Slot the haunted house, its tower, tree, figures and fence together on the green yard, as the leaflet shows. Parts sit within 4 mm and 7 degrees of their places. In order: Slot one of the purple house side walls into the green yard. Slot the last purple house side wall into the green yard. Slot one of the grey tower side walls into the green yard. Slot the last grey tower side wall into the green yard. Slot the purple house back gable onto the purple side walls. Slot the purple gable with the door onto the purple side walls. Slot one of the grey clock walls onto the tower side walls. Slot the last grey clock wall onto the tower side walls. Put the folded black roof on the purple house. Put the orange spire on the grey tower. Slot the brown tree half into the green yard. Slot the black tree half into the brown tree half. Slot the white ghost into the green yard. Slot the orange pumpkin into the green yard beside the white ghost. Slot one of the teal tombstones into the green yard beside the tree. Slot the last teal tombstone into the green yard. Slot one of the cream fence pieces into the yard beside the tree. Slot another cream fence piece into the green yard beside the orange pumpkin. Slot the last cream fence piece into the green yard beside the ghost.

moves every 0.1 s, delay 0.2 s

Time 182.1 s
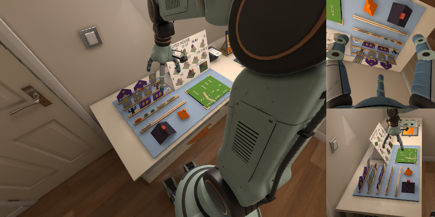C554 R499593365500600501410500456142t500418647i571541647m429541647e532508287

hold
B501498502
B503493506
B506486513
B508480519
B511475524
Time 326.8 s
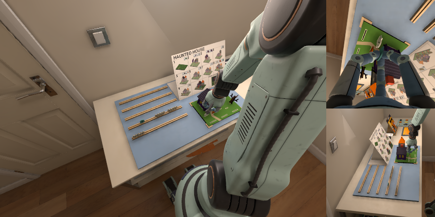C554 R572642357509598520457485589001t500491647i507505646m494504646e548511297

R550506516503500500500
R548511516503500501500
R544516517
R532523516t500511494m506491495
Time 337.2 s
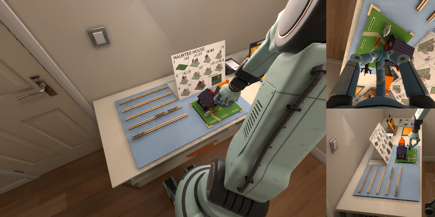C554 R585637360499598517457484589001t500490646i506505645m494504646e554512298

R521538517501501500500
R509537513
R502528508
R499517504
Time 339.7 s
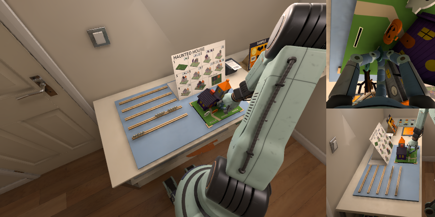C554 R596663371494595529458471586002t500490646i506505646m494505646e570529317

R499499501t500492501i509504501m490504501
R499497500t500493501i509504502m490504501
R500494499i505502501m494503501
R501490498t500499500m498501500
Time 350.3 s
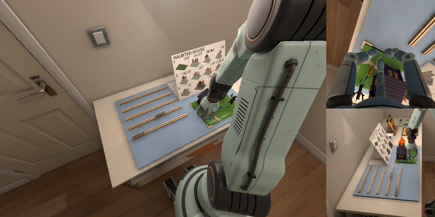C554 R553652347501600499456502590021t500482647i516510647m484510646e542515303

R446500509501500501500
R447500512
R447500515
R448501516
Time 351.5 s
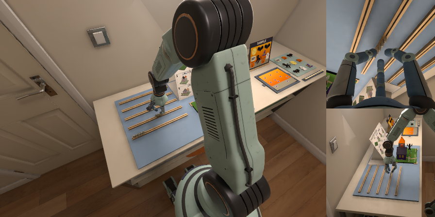C554 R494656361500600500457500590021t500482647i516510647m484510646e518525312

hold
hold
R500510500t500506500i495497500m503498501
R500519500
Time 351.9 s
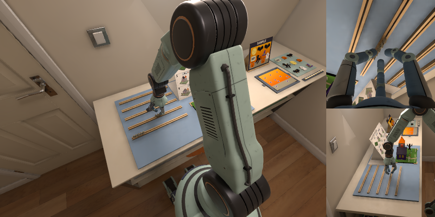C554 R494657361500600501457499590021t500482647i516510647m484510646e518525312

R500519500t500506500i495497500m504497500
R500513500t500506499i495496499m505497499
R500507499t500506500i495497500m505497500
Rt500501500i495497500m505497500
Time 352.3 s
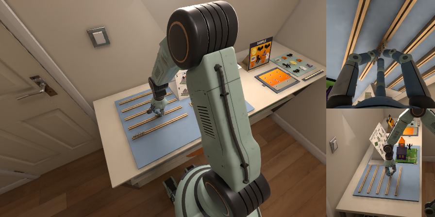C554 R494664361500600501457499590011t500488647i511507647m487507647e516529316

Ri500499500m505497500
R500499500m506496499
R500493500t500505498i496496498m503498498
R501484500t500509496i491494495m505496496
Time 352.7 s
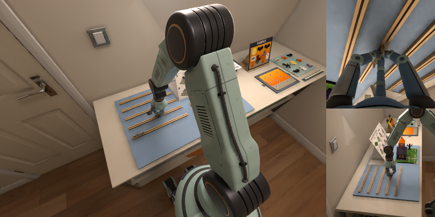C554 R494665360500600501457499590005t500489648i508506648m492505648e516529316

R506470499t500512494i487492492m508494493
R514460497499500500500m509493493
R529464493
R542474490m510493493
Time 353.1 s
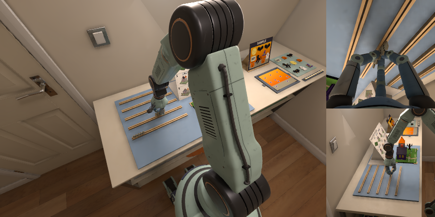C554 R496655360500600501457499590001t500491647i506505646m493505646e521522309

R550485489m510493494
R552494489499500499500
R554500489
R555503491499500499500
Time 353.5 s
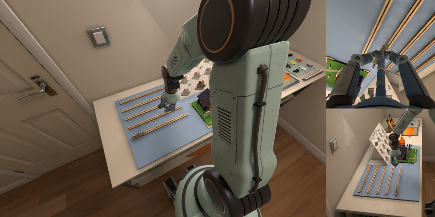C554 R514645356499600500457499590001t500491647i506505646m494505646e530515301

R554504493
R555504495499500499500
R554504498
R556505500
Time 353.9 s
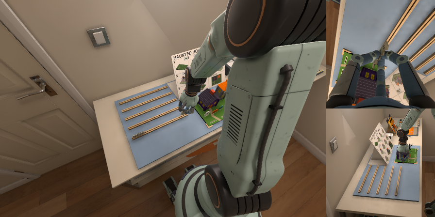C554 R538646352500600499457501590001t500491647i506505646m494505646e539513300

R556504503
R555504506499500499500
R555505508
R555506509499500498500
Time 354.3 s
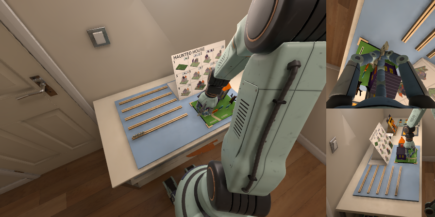C554 R562648351500600498457501590001t500491647i506505646m494505646e548515304

R555508510
R552511510
R543518509
R531523506
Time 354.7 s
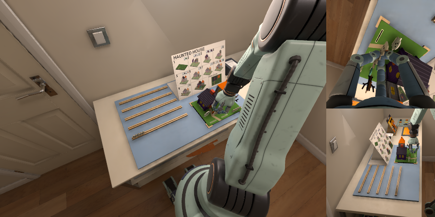C554 R586650355501600497457503590001t500491647i506505646m494505646e560520310

R517520503
R505515501
R500508501
hold
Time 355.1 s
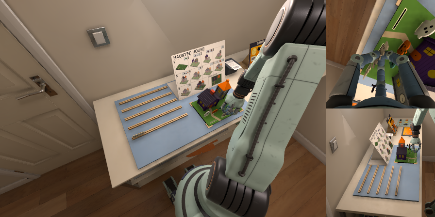C554 R598659356501600497457503590001t500491647i506505646m494505646e566527316

hold
hold
R502503502501499500500
R503505504502499501500
R503505504
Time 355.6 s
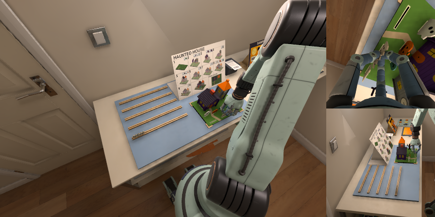C554 R598660357502600497457503590001t500491647i506505646m494505646e567527317

R501503501
R500503500
R500505500
R500506500
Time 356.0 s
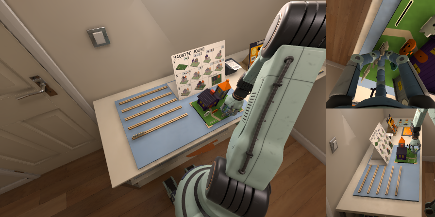C554 R599662358501600499456502590001t500491647i506505646m494505646e568528318

R500505500
R500503500
hold
hold
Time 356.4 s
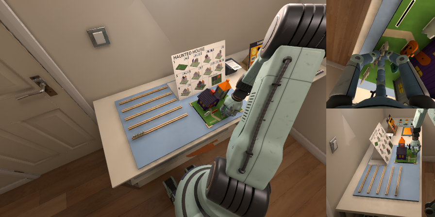C554 R599664358501600499456502590001t500491647i506505646m494505646e568530319

Rt500505498i495496497m505496497
R500499500t500501500i499500500m501500500
Rt500498500i502501500m498501500
R500499500t500496500i504502500m496502500
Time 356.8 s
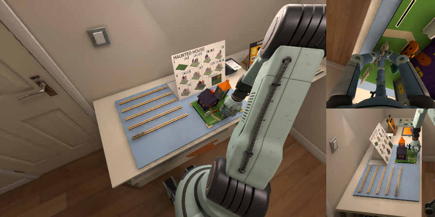C554 R599664358501600499456502590002t500490647i506505647m493505647e568529319

R500497500t500491499i508504499m492504499
R500493500i508503500m493503500
R501490498t500496499
R500487496
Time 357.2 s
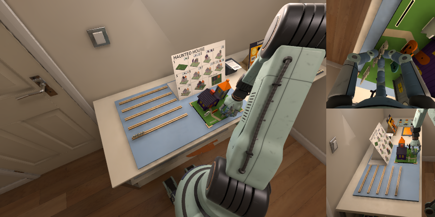C554 R599663358501600499456502590017t500482647i512509646m487509646e568529318

R493486495
R482485495i501500500m499500500
R468486493
R457488490
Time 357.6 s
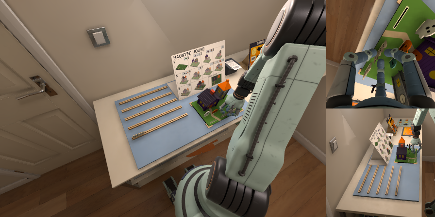C554 R595657356501600499456501590021t500481646i515509647m485509646e564524314

R451491488
R449493487
R449495488
R449496488
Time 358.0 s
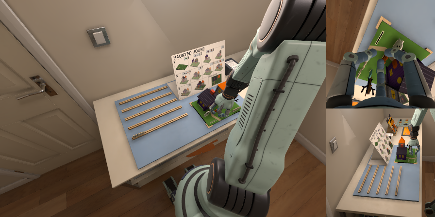C554 R575652352502600499456501590021t500481646i516509647m484509646e553517308

R449496488
R449497487
R449497487500500501500
R448498488
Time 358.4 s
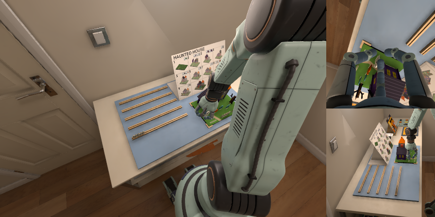C554 R552651346502600499456501590021t500481646i516509647m484509646e542514302

R449498488
R449498488500500501500
R448499488
R448499488
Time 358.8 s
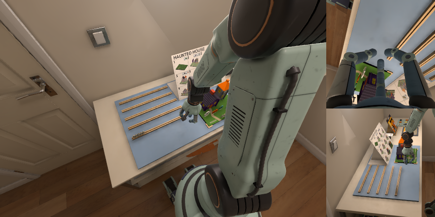C554 R530650341501600500456501590021t500481646i516509647m484509646e534512297

R449499488500500501500
R449500488
R448500489
R448501489
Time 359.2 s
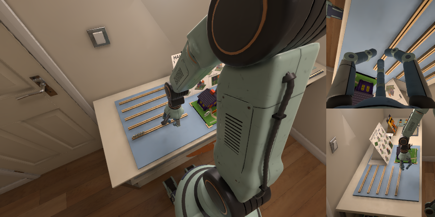C554 R507649336501600500456500590021t500481646i516509647m484509646e526512295

R448502488500500501500
R449503489
R448504489
R449506489500500501500
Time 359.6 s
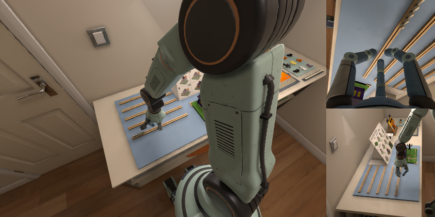C554 R484650331501600500456500590021t500481646i516509647m484509646e517515295

R457510490
R466513492
R481514496500500501500
R494512499
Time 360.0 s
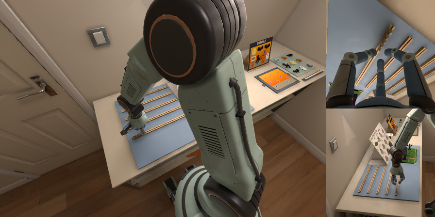C554 R465654327500600500456500590021t500481646i516509647m484509646e506520296

R500507501
hold
hold
hold
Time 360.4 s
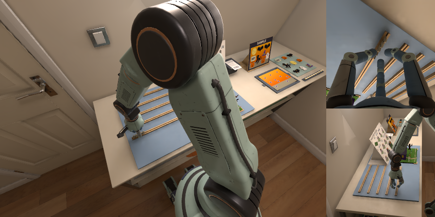C554 R464657327500600500456499590021t500481646i516509647m484509646e504522298

R499509499t500504500i496497500m504497500
R498518498
R498518499t500504500i496497500m504497500
R499513499t500504501i495498500m504498500
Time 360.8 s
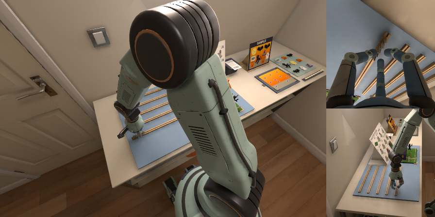C554 R463661326500600500457499590015t500484646i514508647m487508647e502525299

R500507500t500504501i495498500m504498500
Rt500505500i495497500m505498500
R500500500t500506500i495497500m505497500
R500499500t500501499i499499499m505497499
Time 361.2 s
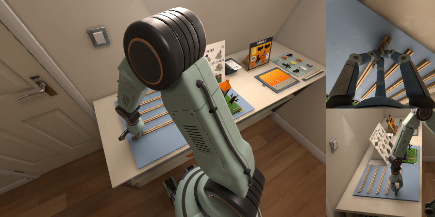C554 R463665326500600500456499590006t500488647i509505647m491506647e500527301

R500493500t500503498i497497498m502498498
R501485500t500507496i493495495m506495495
R507472501t500510495i489493493m509494494
R515463503t500511495i489493493m510493494
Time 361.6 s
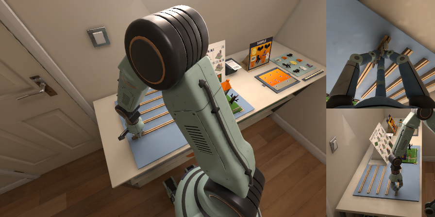C554 R463662326500600501456499590003t500489647i507505647m493505646e502525299

R529465505499500500500
R541473507
R548482509t500509495m510493493
R551490510
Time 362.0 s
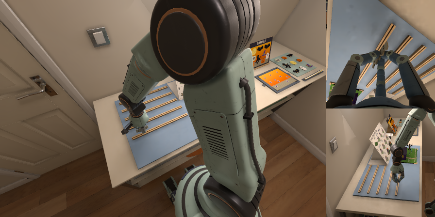C554 R475647328499600500456499590001t500490647i506505646m494505646e515515293

R553496510499500499500
R552499510
R552502510
R552504510
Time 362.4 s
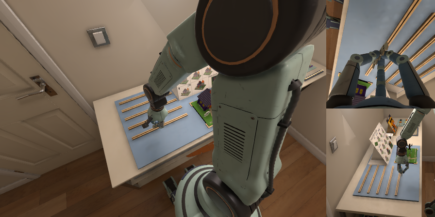C554 R498644332499600499456500590001t500490647i506505646m494504646e526511290

R552506510
R553507511499500498500
R553508511
R552509511
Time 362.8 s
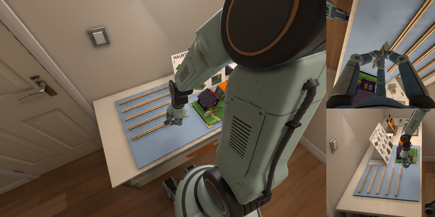C554 R521646337500600499456501590001t500490647i506505646m494504646e533510292

R552509511
R553509511
R553509511
R552510511
